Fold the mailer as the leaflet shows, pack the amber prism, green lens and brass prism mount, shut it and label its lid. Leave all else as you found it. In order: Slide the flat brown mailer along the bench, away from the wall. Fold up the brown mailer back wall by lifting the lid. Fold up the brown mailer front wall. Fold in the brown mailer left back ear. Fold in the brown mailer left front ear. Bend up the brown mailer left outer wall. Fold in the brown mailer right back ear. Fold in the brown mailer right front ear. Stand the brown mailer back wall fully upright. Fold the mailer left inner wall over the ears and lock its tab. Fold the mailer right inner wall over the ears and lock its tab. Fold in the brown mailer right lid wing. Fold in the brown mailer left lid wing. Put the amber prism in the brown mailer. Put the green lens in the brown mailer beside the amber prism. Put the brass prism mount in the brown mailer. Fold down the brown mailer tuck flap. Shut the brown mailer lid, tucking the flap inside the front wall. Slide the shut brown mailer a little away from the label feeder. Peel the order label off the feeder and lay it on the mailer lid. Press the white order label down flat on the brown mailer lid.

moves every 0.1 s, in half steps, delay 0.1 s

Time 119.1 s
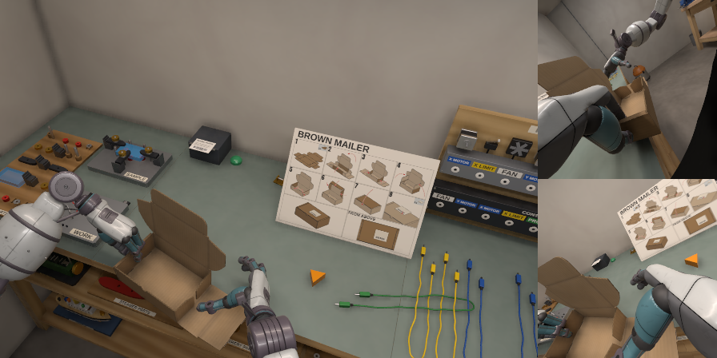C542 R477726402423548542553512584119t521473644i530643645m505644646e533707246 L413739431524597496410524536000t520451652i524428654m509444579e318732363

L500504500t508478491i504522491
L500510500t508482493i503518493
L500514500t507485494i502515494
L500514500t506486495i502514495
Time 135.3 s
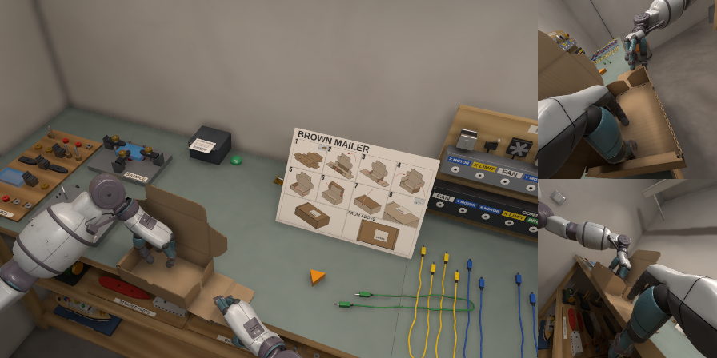C542 R478746391459573555456432559066t522490653i522598655m508554593e514730237 L430745432500600499402501521019t522469652i522413654m509446588e330728369

R490446510t500511502i501494499m500500499 Lm500500502
R481438515t500502500i500499500m500501500 Lt500501501i500500501
R474436524t500502500i500498500e528472525 Li500501500m500500499
R466436533500498500500t499509502i501489499m500500498e526472538
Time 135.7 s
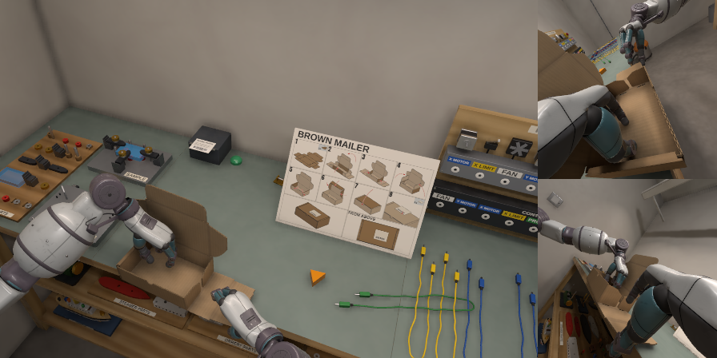C542 R476734392460573555456432559059t522494654i522591654m508555593e519725240 L430745432500600499402500521019t522469653i522413654m509446589e330727370

R457438538500494500500t500522504i503479496m500499496 Lt500502500
R451444544500492500500t500534503i504472491 Li500500501
R441454550500490500500t499531501i503478492m500500496 Lm500500501
R433466552501486502500t500524497i502485494m500500496 L496532500
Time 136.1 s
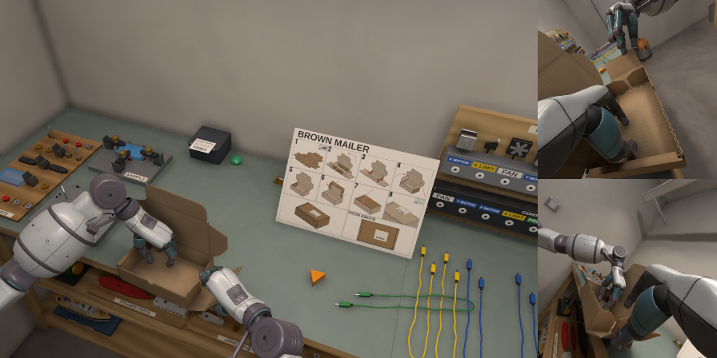C542 R466721399458574553454432557024t522515657i526565648m508554589e522722252 L430745432500600499402500521019t522469652i522414654m509446588e330727369

R434482549500484500500t500508497i500499501m500500496
R441500543496484498500t499496499i496522509m500501504
R454512536492482493500t500519496i497517507m500500506 Lt500502501m500500501
R466524529488480486500t501530494i500500501m500500503
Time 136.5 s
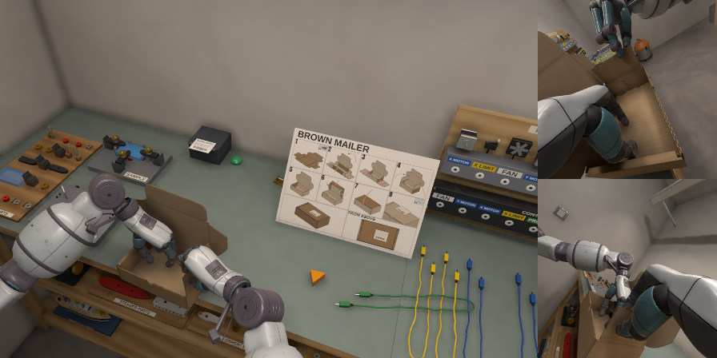C542 R453717408453575546447434553021t522522655i525572652m508554588e518722268 L430745432500600499402501521019t522469652i522414654m509446589e330727369

R473532522485478481500t502531493m500500497
R480532518483482478500t502519495i501490497m500500496 L496532500i500498500m500500501
R486528512480486477500t501509498i501494498m500500496 Lt500503500
R495518507487492485500m500500496
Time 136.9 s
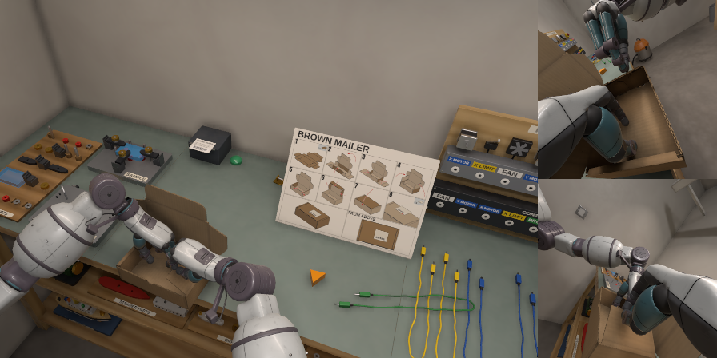C542 R447724411461587529429451551000t522552649i525567651m509554587e519716281 L430745432500600499402500521019t522468652i522413654m509446590e330727369

R501510506494496494500t499487504i498510504m500502504e508484514 L497530499m500500501
R502506503i498510503 Lt500501501i500502501
Lt500497500i501505500m500500497
Rt500490502m500500502 Lm500500496
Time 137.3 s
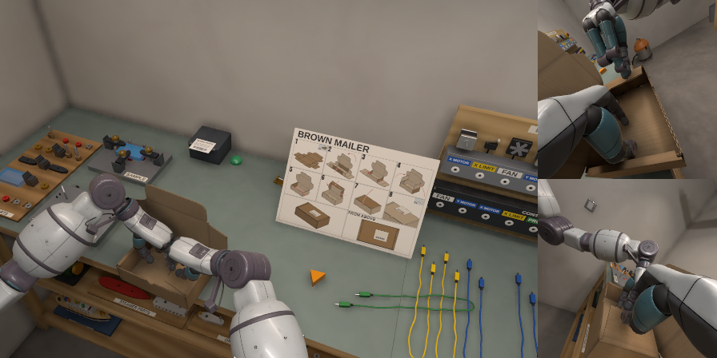C542 R447724411463589526427454551002t521544652i524576655m509556590e520714283 L430745432500600499402500521019t522469652i522413654m509446591e330728369

R500504504m500499501 L496530500t500499500i500503500m500500496
Rt500492501m500499501 Li500502500m500500496
R502504503t500494501m500499501 Lt500501500i500501500m500499497
R502508503495498496500m500499501 Lm500499500
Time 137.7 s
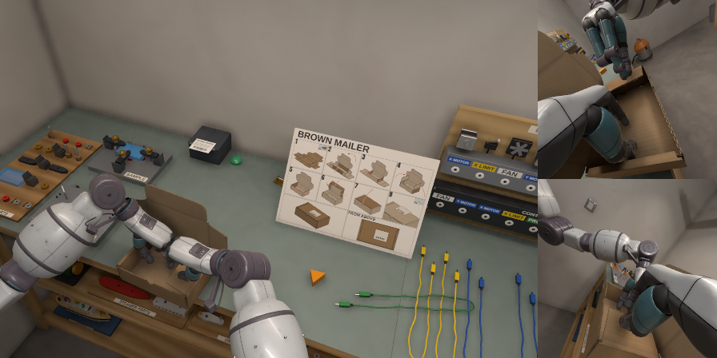C542 R447724411463589526427454551008t521538653i523577655m509555591e520714283 L430745432500600499402500521019t522469652i522413654m509446585e330728369

R499514505490496487500m500499501 Lt500502501i500500501m500500502
R498514508490496487500 Lm500500503
Rt501497501 Lt500500501i500501500
Rt501498501 Lt500501500
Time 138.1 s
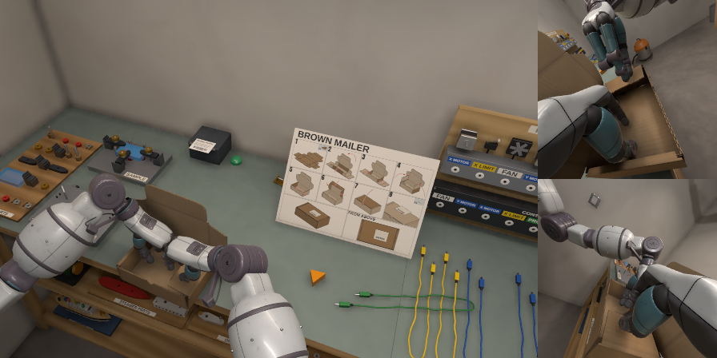C542 R447726411468593521423462551009t521537653i523577655m509554593e520711287 L430745432500600499402501521019t522469653i522413654m509446587e330728369

R502506503499500498500 Lt500502500i500501500
Rt501499501 Lt500503500i500500501m500500501
hold
Rt500500501 Lm500500502
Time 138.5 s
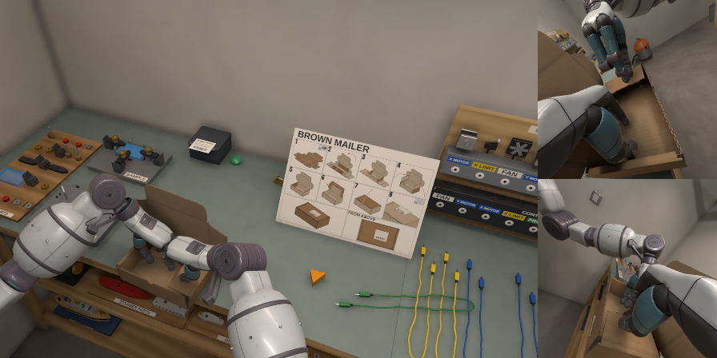C542 R447726411469593521423463551009t522537654i523577655m509554593e520711287 L430745432500600499402500521019t522469652i522414654m509445588e330728369

Rt501500500
R504490502t500497499i499503500 Lm500500502
R507466500t500492499i499507500 Lt500503501
R524450493498500497500t500487499i499510500
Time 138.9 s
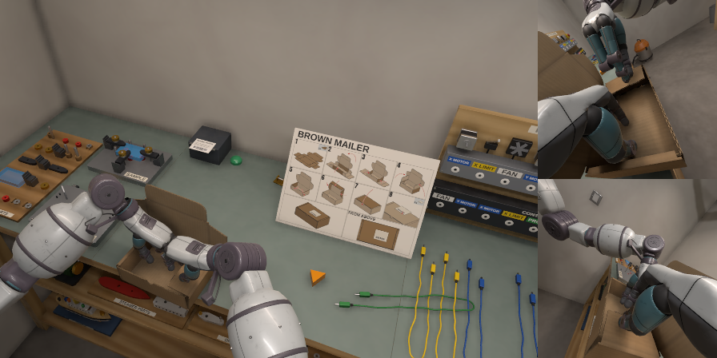C542 R448724411469593520423463551010t522536654i523579655m509554593e521710287 L430745432501600499402501521019t522469652i522414654m509446590e330728369

R545456481498498488500t500487499i499508500
R565466472497496479500t500490499 Lm500500501
R580478466494496473500t500498500
R588488461497498479500t500504501i500501500e543454459
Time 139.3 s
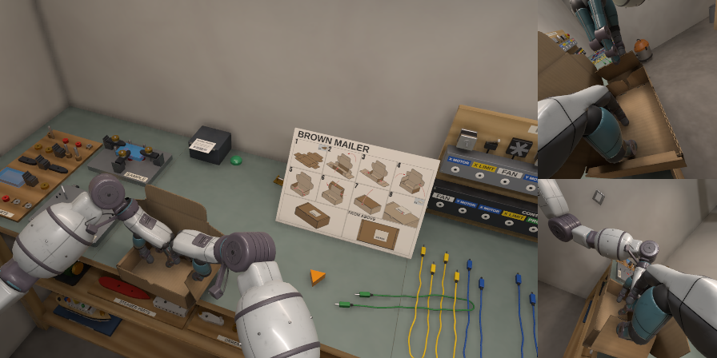C542 R458715406479596519418473550029t521522652i522588655m509554593e528701284 L430745432501600499402501521019t522469653i522414654m509446591e330728369

R593502458504500495500e539478427
R599516455510502513500t500504500e529502405
R601524456513502523500e518516398 Li500499500
R579522469512502521500e510516421
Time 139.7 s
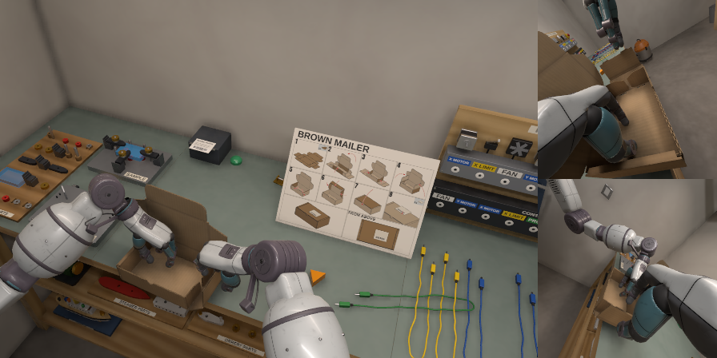C542 R478716396480595523418471550024t522527653i522589655m509554593e535699266 L430745432501600499402501521019t522469653i522414654m509446591e330728369

R539514487
hold
R499504505500500500500
R500504504
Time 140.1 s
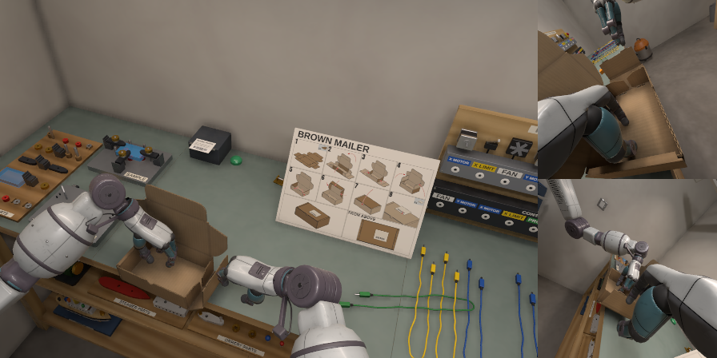C542 R485717393473592527421463549024t522527653i522589655m509554593e535700261 L430745432500600499402500521019t522469652i522413654m509446591e330728369

R502504503
hold
hold
R500506507
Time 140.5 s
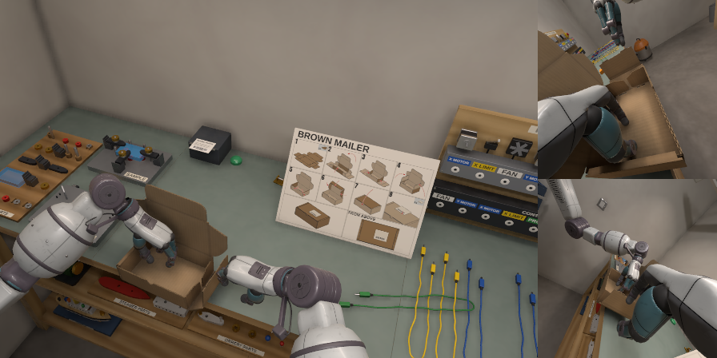C542 R485717393473592528421463549024t522527653i522589655m509554593e535700261 L430745432500600499402500521019t522469653i522413654m509446591e330728369

R501508509
hold
hold
hold
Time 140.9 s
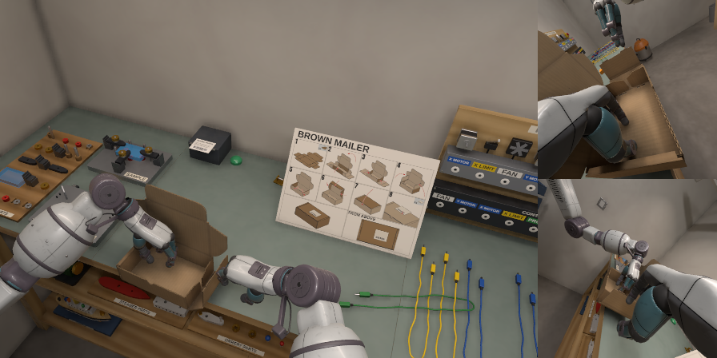C542 R485718393473592528421463549024t522527653i522589655m509554593e535701261 L430745432500600499402500521019t522469653i522413654m509446591e330728369

R504520502500494504500
R506540499501490506500
R503556501
R497556506501498502500
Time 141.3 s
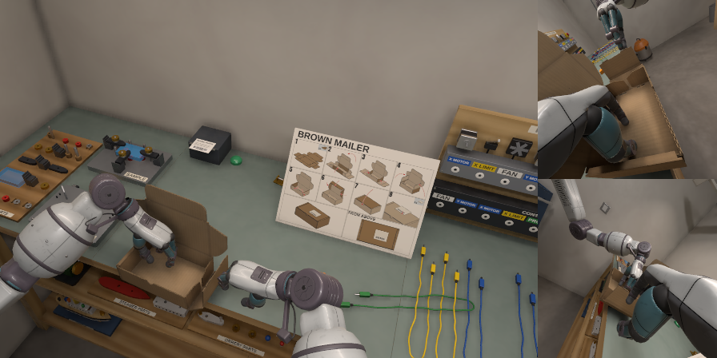C542 R486724393470591527420460545024t522527653i522589655m509554593e533704261 L430745432500600499402500521019t522469653i522413654m509446591e330728370

R491558508
R491556508
R494538506
R494516506
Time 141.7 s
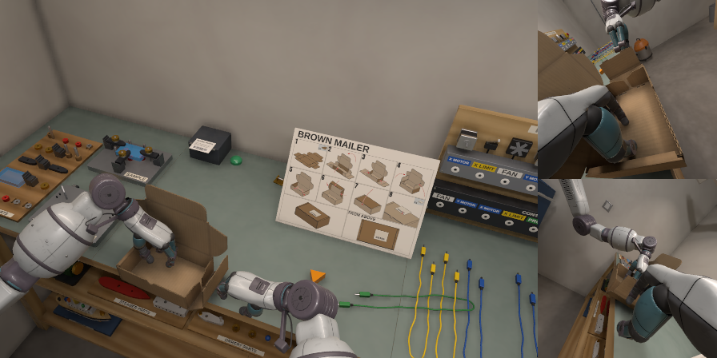C542 R484735393469591527420459544024t522527653i522589655m509554593e530709261 L430745432500600499402500521019t522469653i522413654m509446591e330728370

R480500514e500496512
R462496522
R455486526
R457478525
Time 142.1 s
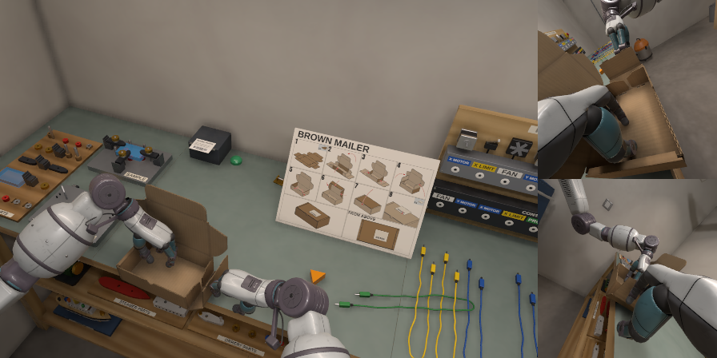C542 R477733397469591527420460544024t522527653i522588655m509554593e529709265 L430745432500600499402500521019t522469653i522413654m509446591e330727369

R457476525
R454480524
R452484525
R453486527
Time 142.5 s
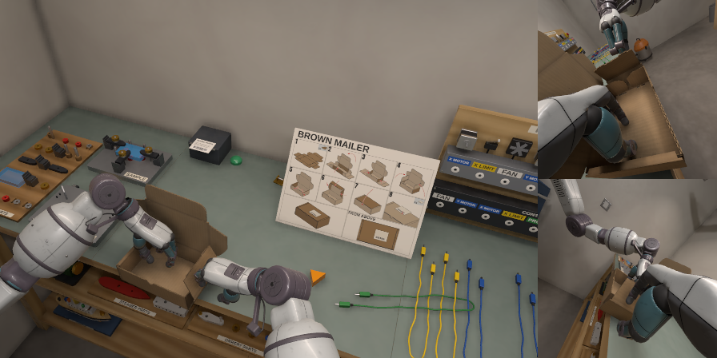C542 R468728401469591527420460544024t522527653i523588655m509554593e527709271 L430745432500600499402500521019t522469653i522413654m509446591e330727369

R455490526499500498500i499501500
R455492526498500497500e494494533
R458502524492500486500
R463518519486502476500
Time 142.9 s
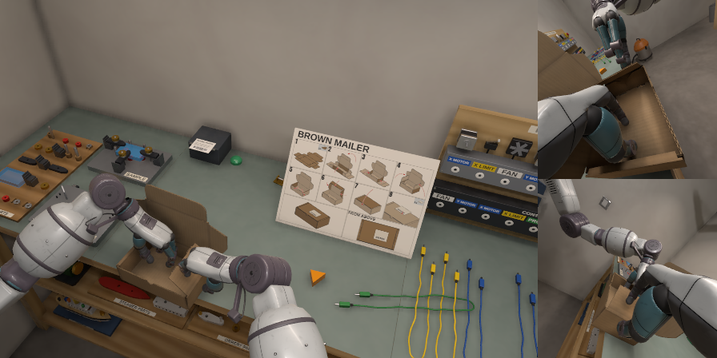C542 R459726405474593525418465546023t522527653i522588655m509554593e526708279 L430745432500600499402500521019t522469653i522413654m509446591e330728370

R470524517483504470500
R480524514480504470500i500502500
R487518510480502470500
R492514507480502470500
